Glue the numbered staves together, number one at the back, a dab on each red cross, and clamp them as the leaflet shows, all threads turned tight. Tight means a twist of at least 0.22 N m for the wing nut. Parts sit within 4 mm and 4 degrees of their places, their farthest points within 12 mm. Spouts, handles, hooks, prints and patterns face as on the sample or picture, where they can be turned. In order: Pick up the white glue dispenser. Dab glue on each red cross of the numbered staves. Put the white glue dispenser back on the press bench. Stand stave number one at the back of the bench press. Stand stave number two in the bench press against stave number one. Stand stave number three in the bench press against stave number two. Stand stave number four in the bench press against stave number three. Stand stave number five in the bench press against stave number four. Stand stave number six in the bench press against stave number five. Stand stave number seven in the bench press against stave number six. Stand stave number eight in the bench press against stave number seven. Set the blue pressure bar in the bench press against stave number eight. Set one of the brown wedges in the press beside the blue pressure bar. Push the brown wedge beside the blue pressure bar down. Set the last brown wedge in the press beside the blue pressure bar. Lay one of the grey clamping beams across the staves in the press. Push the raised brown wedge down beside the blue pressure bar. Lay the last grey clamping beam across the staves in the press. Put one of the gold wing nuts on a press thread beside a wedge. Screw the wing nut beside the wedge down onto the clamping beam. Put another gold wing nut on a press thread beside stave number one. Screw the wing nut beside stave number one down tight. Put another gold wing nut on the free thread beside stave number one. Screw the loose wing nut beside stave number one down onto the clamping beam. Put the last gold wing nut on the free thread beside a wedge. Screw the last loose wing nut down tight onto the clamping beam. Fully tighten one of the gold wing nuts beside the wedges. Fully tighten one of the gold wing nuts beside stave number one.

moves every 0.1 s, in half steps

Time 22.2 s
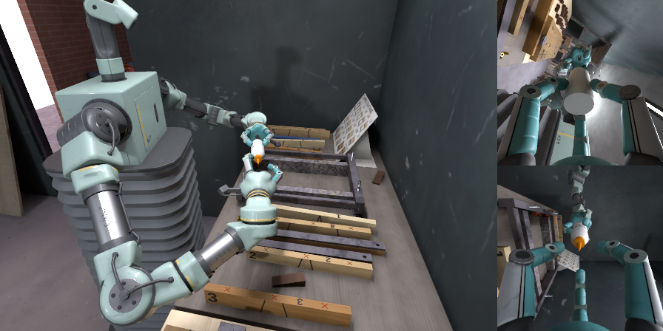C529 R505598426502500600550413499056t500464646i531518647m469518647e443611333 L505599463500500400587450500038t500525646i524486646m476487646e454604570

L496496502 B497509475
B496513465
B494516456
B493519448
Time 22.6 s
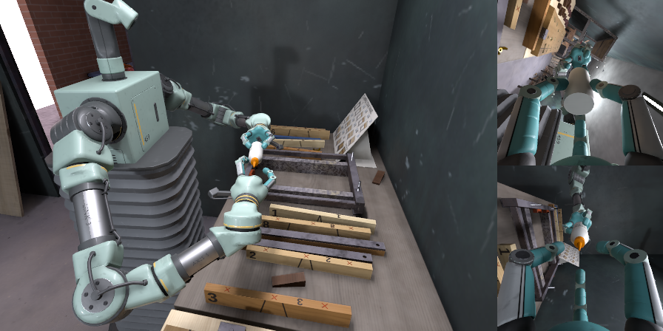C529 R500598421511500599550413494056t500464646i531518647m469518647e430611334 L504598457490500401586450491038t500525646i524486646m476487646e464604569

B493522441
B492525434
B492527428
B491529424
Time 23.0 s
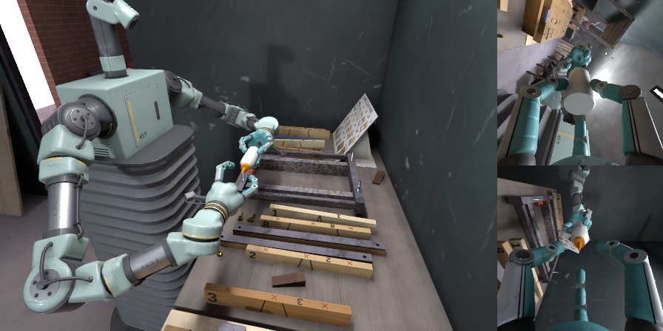C529 R489598412530500595548413485056t500464646i531518647m469518647e404611341 L501598447471500404583450475038t500525646i524486646m476487646e482604565

B491530421
B491530419
Li480512490m520512490 B491530419
B491530420
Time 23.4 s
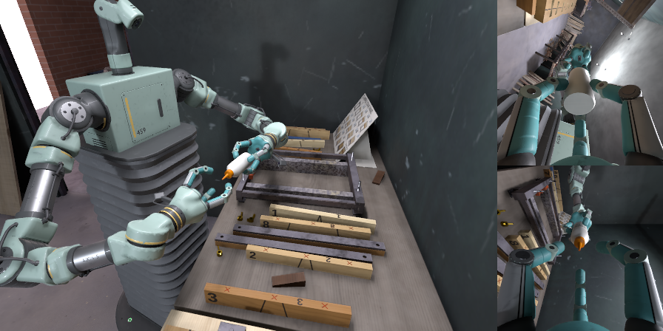C529 R474598405552500585543413474056t500464646i531518647m469518647e374611355 L493598436449500414574450456038t500525646i524486646m476487646e504604554

B491529422
B492528426
B492526431
B492523437
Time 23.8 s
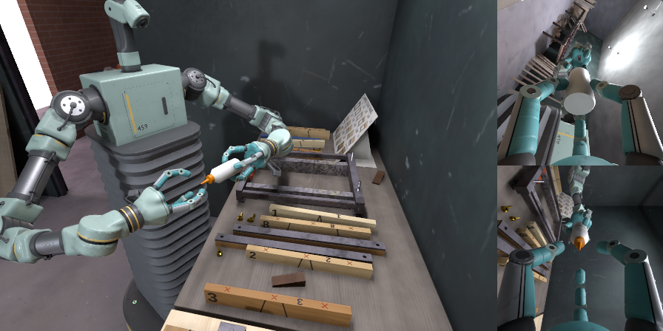C529 R459598402570500572536413465056t500464646i531518647m469518647e350611375 L485598428431500428563450440038t500525646i524486646m476486646e521604540

B493520445
B494517453
B495514461
B496511471
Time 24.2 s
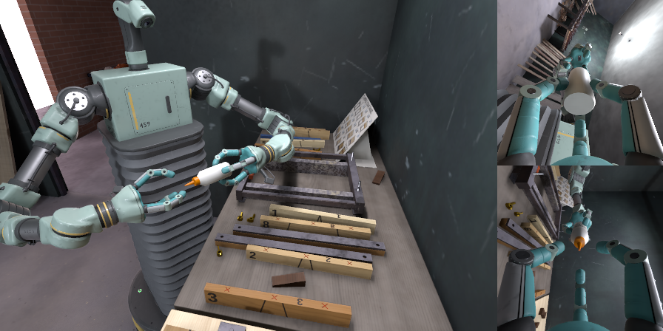C529 R449598401580500561530413460056t500464646i531518647m469518647e337611391 L478598423421500439553450432038t500525646i524486646m476486646e530604529

B498507481
B499503491
hold
hold
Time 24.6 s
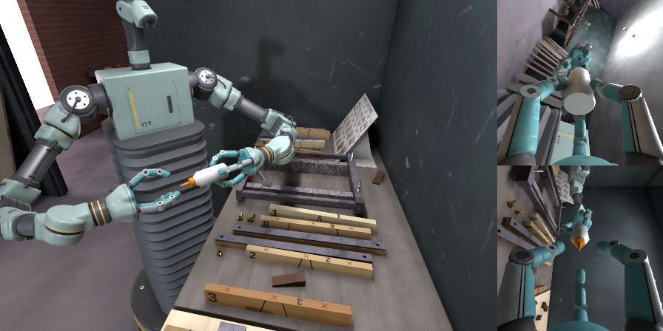C529 R446598401582500558529413459056t500464646i531518647m469518647e334611395 L476598422419500441551450430038t500525646i524486646m476486646e532604526

hold
hold
hold
R468494476484506523500 L502496474513496482500
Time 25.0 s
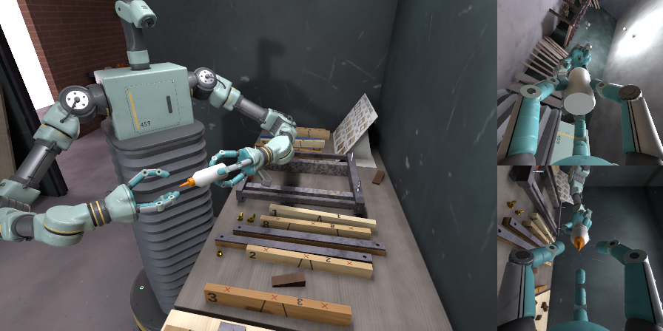C529 R446598401582500558529413459056t500464646i531518647m469518647e334611395 L476598422419500441551450430038t500525646i524486646m476486646e532604526

R435492450468512544500 L503494445525492466500
R412490431458516558500 L504492424531488454500
R409496431456516560500 L502496422533486452500
R413498432456518560500 L504500424533486452500
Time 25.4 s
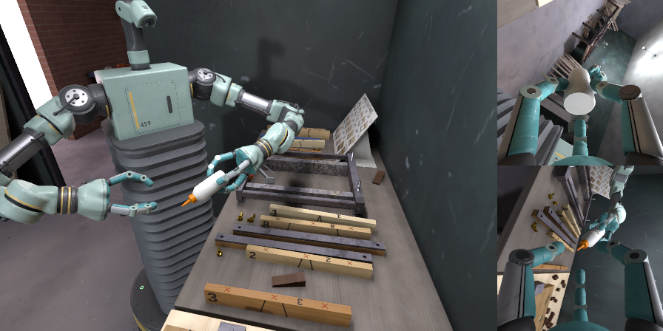C529 R433599390580539546553419476056t500464646i531518647m469518647e321589389 L477599409426530440543451424038t500525646i524486646m476486646e539587513

R415500433456518560500 L507502426534486453500
R418502435455516561500 L509508427534486453500i481512491
R418506435455516561500 L507514426533486452500
R420512437455516561500 L506522428533486452500
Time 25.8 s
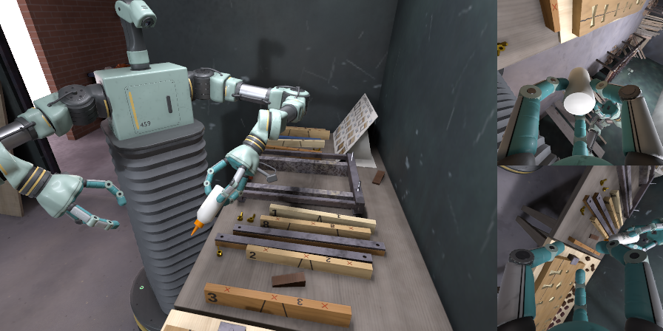C529 R416601376560577521580440489056t500464646i531518647m469518647e316572387 L479603395446563445535457417038t500525646i524486646m476486646e538567493

R420520437458518561500 L503528431533486452500
R422528438457516563500 L503534435533486452500
R426534441458516561500 L502540440533486452500
R441534452461514553500 L500546446533486452500
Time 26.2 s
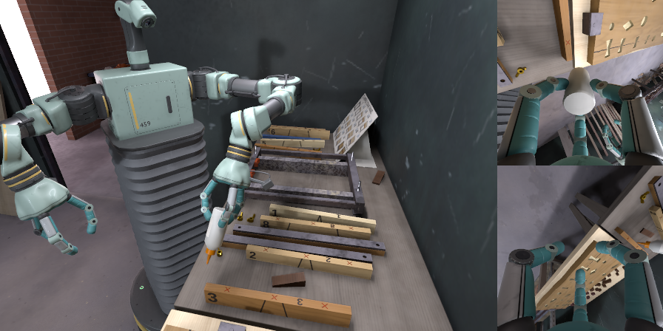C529 R400607362526596491596473491056t500464646i531518647m469518647e318566384 L481610382473587458531466411038t500525646i524486646m476486646e527553471

R456532465469510542500 L501550451531488454500
R474520481481506526500 L499546460527490460500
L500538473522492469500
L499522487514494481500
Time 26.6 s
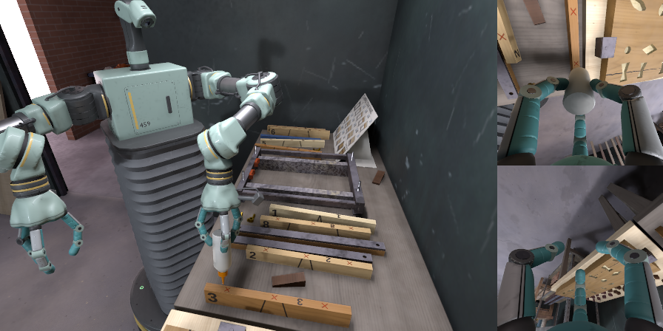C529 R393611356507597477599490489056t500464646i531518647m469518647e321564383 L482620374500597475529476407038t500525646i524486646m476486646e509548453

hold
hold
hold
hold
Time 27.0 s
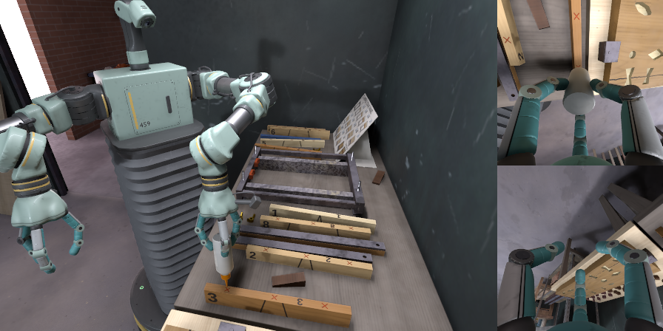C529 R394611357507597476599491489056t500464646i531518647m469518647e321564382 L482621373504597478530477407038t500525646i524486646m476486646e506548451

hold
L498510503
R500498503 L498520506498502499500
L500518507
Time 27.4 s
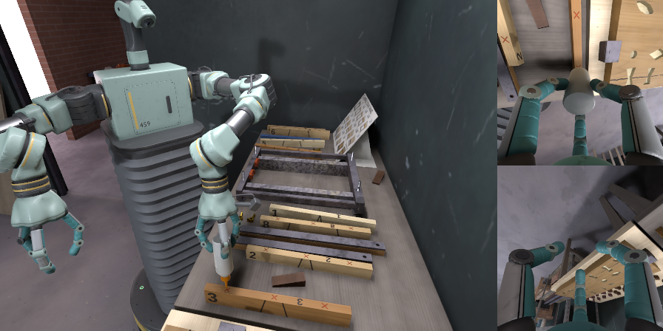C529 R394611356507597477599491489056t500464646i531518647m469518647e321564383 L482624373504597477529477407038t500525646i524486646m476486646e506549450

hold
L505486504
L513476502497498500500
L543472499494494498500
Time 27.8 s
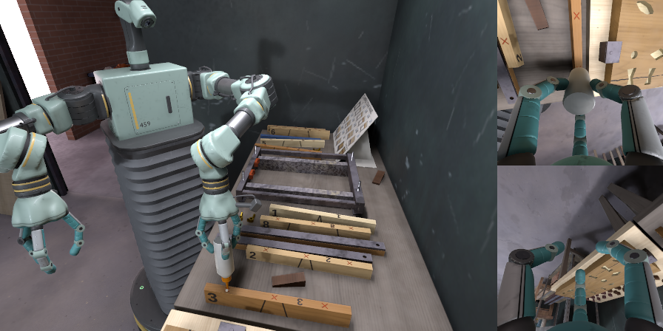C529 R394611356507597477599491489056t500464646i531518647m469518647e321565382 L483623373505597477529476407038t500525646i524486646m476486646e506549451

L574480497490488497500
L599488493488486496500
L605498492485486497500
L594508494488488496500
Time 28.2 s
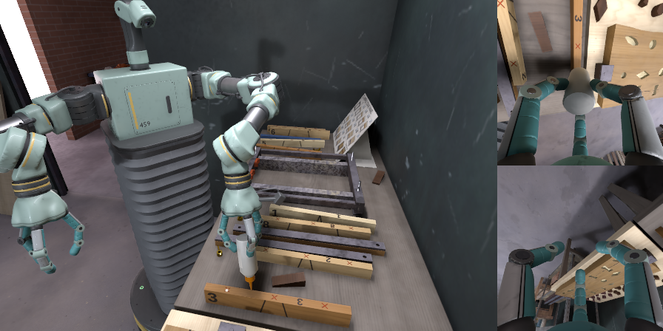C529 R394611356507597477599491489056t500464646i531518647m469518647e321565382 L499621372509595470536469412038t500525646i524486646m476486646e513549456

L574516497490490497500
L543520499494494498500
L518520503497496498500
L503510502
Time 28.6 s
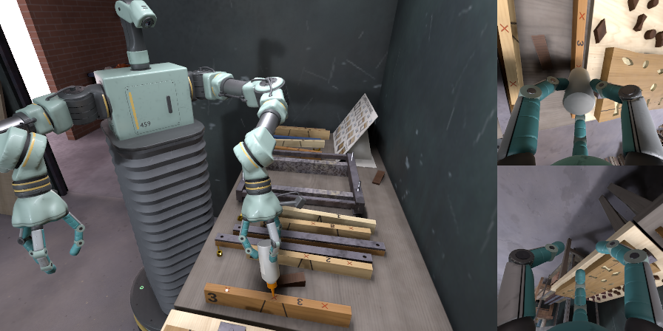C529 R394611356507597477599491489056t500464646i531518647m469518647e321565383 L509625370512594467539465415038t500525646i524486646m476486646e516553458

hold
L503486502
L512476504497498500500
L542474501491492499500
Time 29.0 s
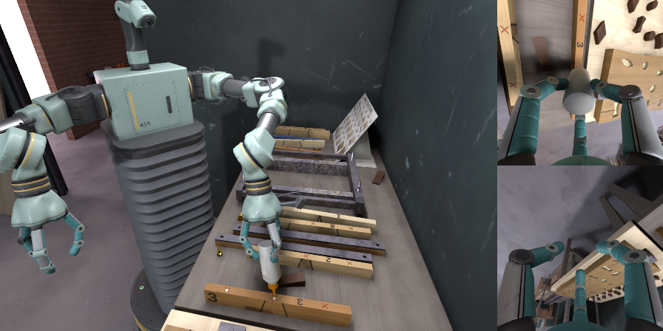C529 R394611356507597477599491489056t500464646i531518647m469518647e321565383 L510624370512593466540464416038t500525646i524486646m476486646e516552458

L570482499485486497500
L592492496482482494500
L598502495482482494500
L588512495484482495500
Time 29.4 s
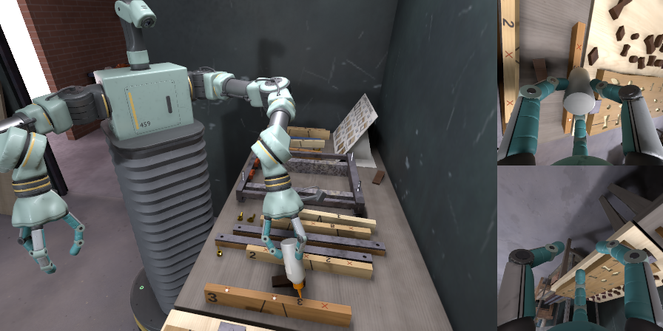C529 R394611357507597477599491489056t500464646i531518647m469518647e321565382 L525623369519589459547455424038t500525646i524486646m476486646e520554462

L571520497485486497500
L542522501
L518520503497496498500
L502510504
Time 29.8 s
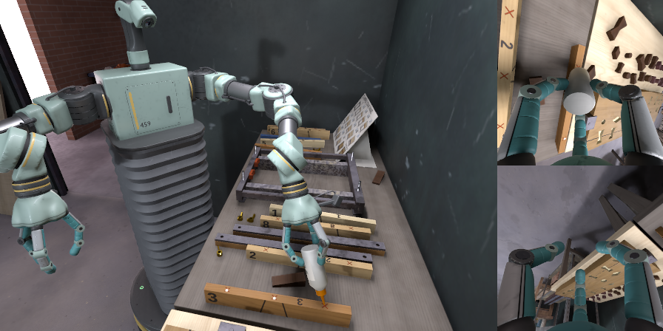C529 R394611356507597477599491489056t500464646i531518647m469518647e321565383 L535627368523586455551450430038t500525646i524486646m476486646e522559464

L498500503
L499484504
L495472511502500501500
L474472543512500507500
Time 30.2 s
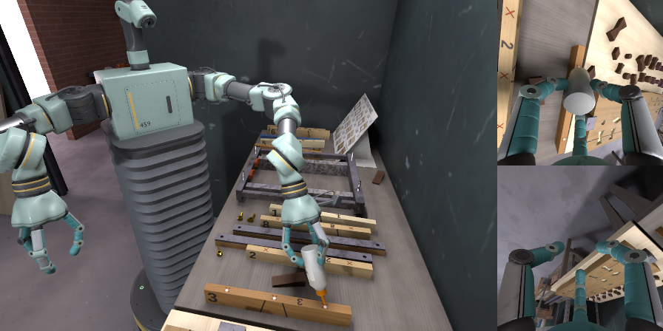C529 R394611356507597477599491489056t500464646i531518647m469518647e321565383 L535626368523586455551450430038t500525646i524486646m476486646e522558464

L449482577527500514500
L431488598537500520500
L426492605541500522500
L425494606542500521500
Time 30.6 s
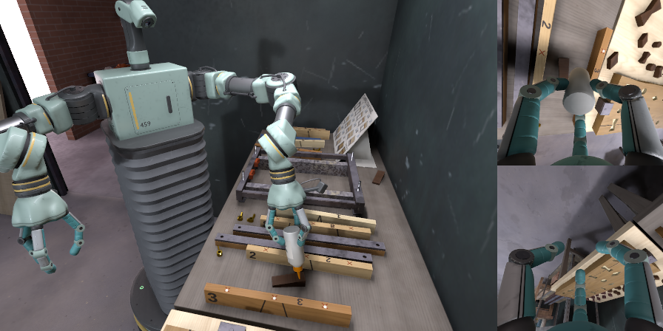C529 R394611357507597477599491489056t500464646i531518647m469518647e321565383 L524624384514595474555470422038t500525646i524486646m476486646e525551468

L427496603542500521500
L437496590536502519500
L450498572528500516500
L470498545517500510500
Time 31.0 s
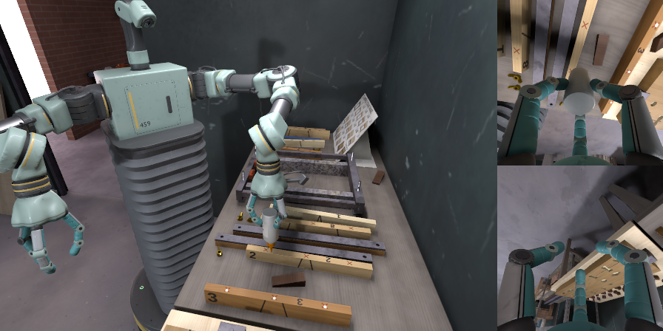C529 R394611356507597477599491489056t500464646i531518647m469518647e321565383 L511624401502600496557495418038t500525646i524486646m476486646e526547470

hold
L497496508
hold
hold
L499510504502500501500
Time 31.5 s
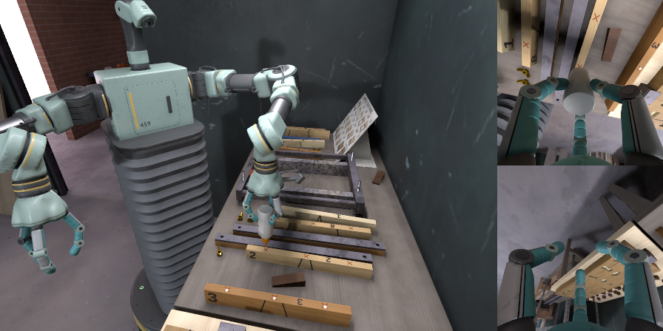C529 R394611356507597477599491489056t500464646i531518647m469518647e321565383 L509624403500600499557500418038t500525646i524486646m476486646e526546470

L499522504503500500500
L498520503
L500504503
L503486502
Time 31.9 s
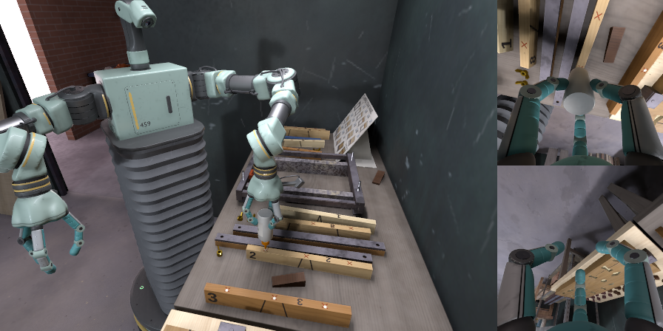C529 R394611356507597477599491489056t500464646i531518647m469518647e321565383 L509627403500600501557501418038t500525646i524486646m476486646e525548469

L513476502498500499500
L540472499492500497500
L571478497488500493500
L595486495484500491500
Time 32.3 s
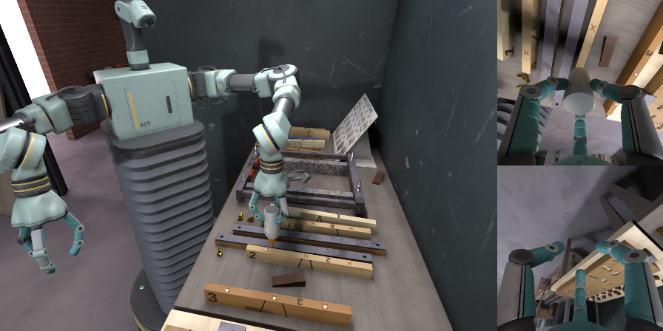C529 R394611356507597477599491489056t500464646i531518647m469518647e321565383 L516623403502600497557496418038t500525646i524486646m476486646e527546472

L601496494484500488500
L591506494485498489500
L572514496489500492500
L543518499492500494500
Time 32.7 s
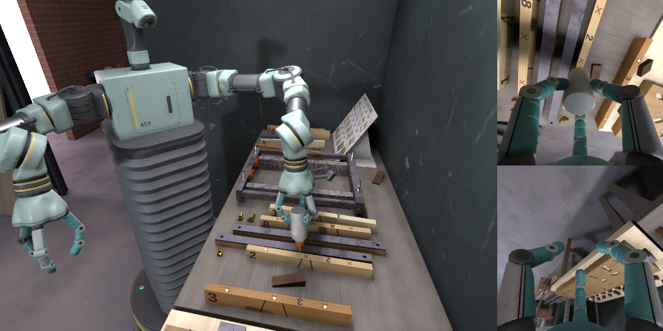C529 R394611357507597477599491489056t500464646i531518647m469518647e321565383 L533625401508599488557485419038t500525646i524486646m476486646e531549477

L517518500
L502512501498500499500
L500502503
L502486504
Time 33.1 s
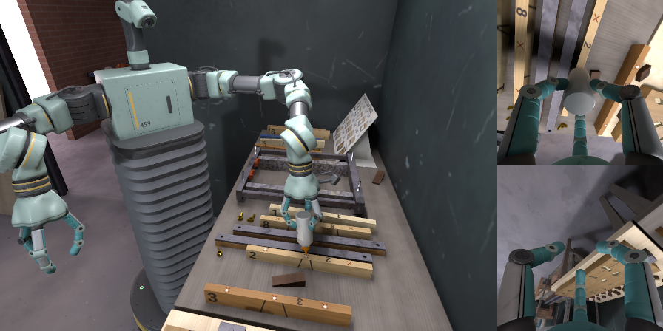C529 R394611356507597477599491489056t500464646i531518647m469518647e321565383 L536628400510599486556483419038t500525646i524486646m476486646e531551477

L510476503497500498500
L537474500492498494500
L567482497487498488500
L588492495483498485500
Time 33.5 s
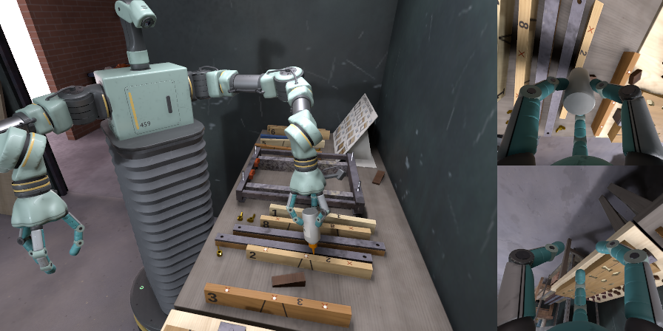C529 R394611356507597477599491489056t500464646i531518647m469518647e321565383 L542624400513598482557478421038t500525646i524486646m476486646e532550480

L591500494482498484500
L584510494483498485500
L568518498487498488500
L540522499491500491500
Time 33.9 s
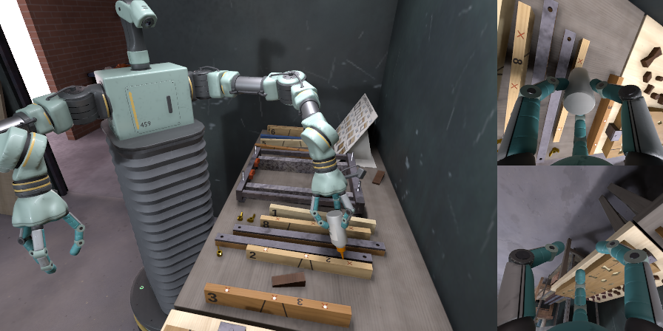C529 R394611357507597477599491489056t500464646i531518647m469518647e321565383 L558626398522594473555465424038t500525646i524486646m476486646e534554482

L516520502
L500512503
L498500503
L498484503
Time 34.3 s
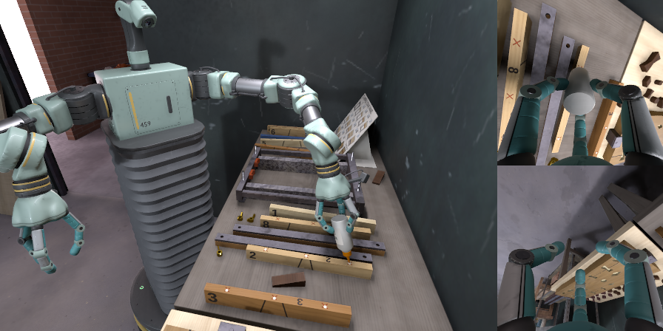C529 R394611357507597477599491489056t500464646i531518647m469518647e321565383 L560629398524593471554463425038t500525646i524486646m476486646e535556483

L502472511502498501500
L520466547506498502500
L540472591512498504500e523470549
L555482622517498507500
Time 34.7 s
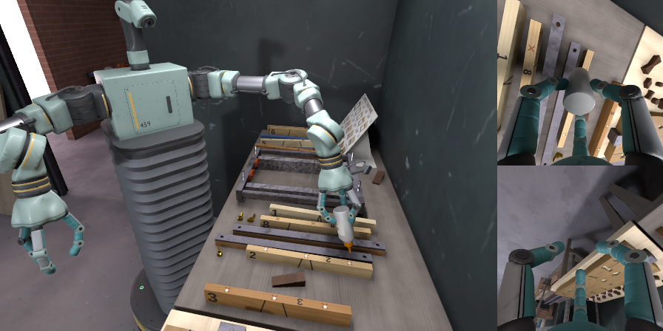C529 R394612356507597477599491489056t500464646i531518647m469518647e321565383 L564625405524594475555466424038t500525646i524486646m476486646e537552488

L554488626516498509500
L549492610514498508500
L536496586511498505500
L521496550508500503500
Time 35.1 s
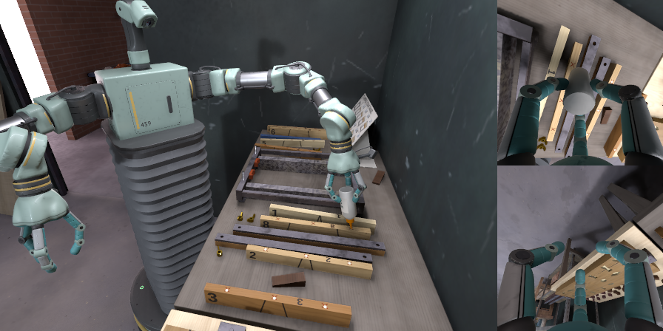C529 R394611357507597476599491489056t500464646i531518647m469518647e321565383 L573623426519597484558476422038t500525646i524486646m476486646e542549502

hold
hold
hold
hold
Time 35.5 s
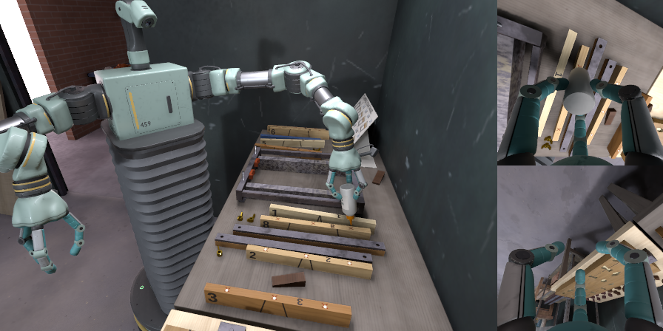C529 R394611356507597477599491489056t500464646i531518647m469518647e321565383 L574624429518597486557478421038t500525646i524486646m476486646e542549503

hold
L499496504
L499494504
hold
hold
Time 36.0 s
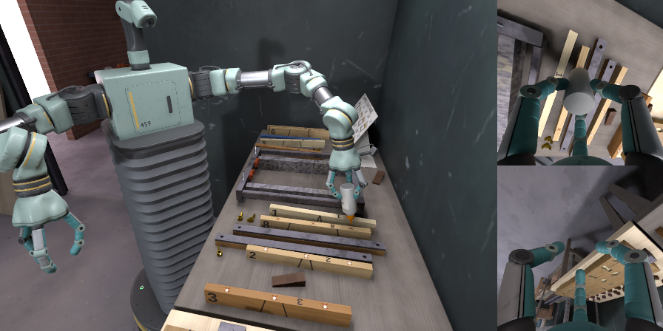C529 R394611357507597477599491489056t500464646i531518647m469518647e321565383 L574623429518597486557478421038t500525646i524486646m476486646e542548503

hold
L497510500i480511492m520513490
L498522499
L498520499
L497506500
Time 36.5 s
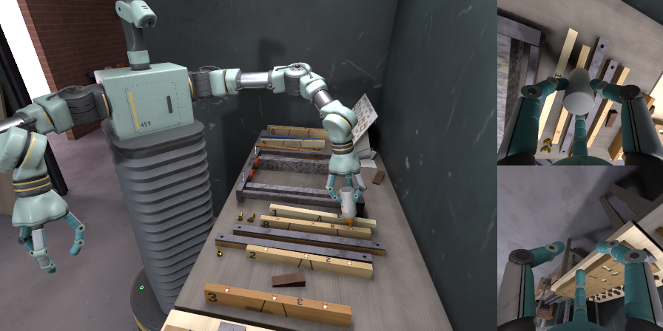C529 R394611357507597477599491489056t500464646i531518647m469518647e321565383 L574627429518597486557478421038t500525646i524486647m476487646e542550502

L493486502500500500500
L486474505502500501500t500488495i487508494m515509493
L462468507507500508500
L434474509512500514500
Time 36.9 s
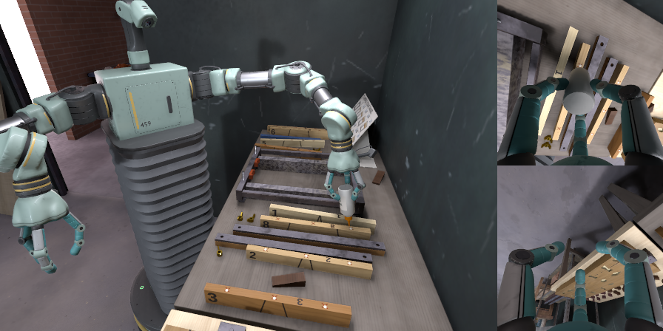C529 R394611357507597477599491489056t500464646i531518647m469518647e321565383 L572624429517598487558480421038t500525646i524486647m476486646e542548503

L414482509516500519500
L410490508516500522500
L419502510516500519500
L432512508513500517500
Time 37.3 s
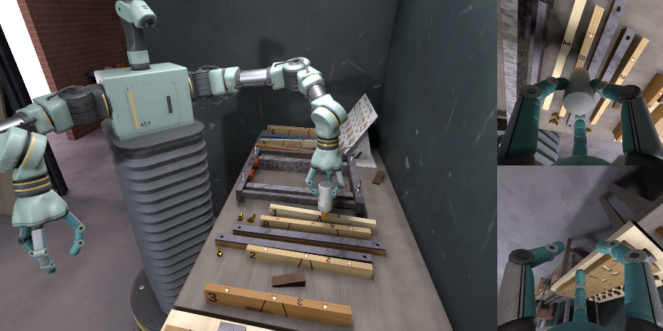C529 R394611357507597477599491489056t500464646i531518647m469518647e321565383 L555622430504600497559495420038t500525646i524486647m476486646e541545500

L460518508
L482518504
L496512502
L499502502
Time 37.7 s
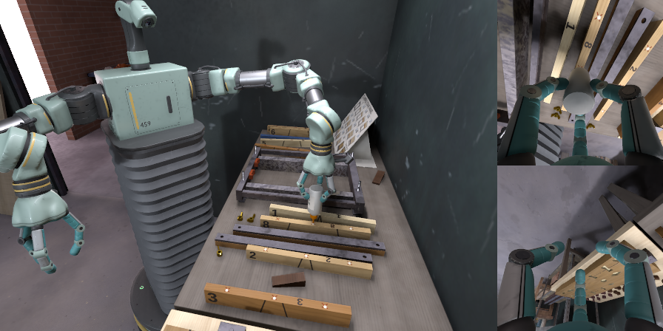C529 R394611357507597477599491489056t500464646i531518647m469518647e321565383 L550626431500600500559500420038t500525646i524486647m476486646e540547499

L495486504
L485474507
L453472513
L420478521
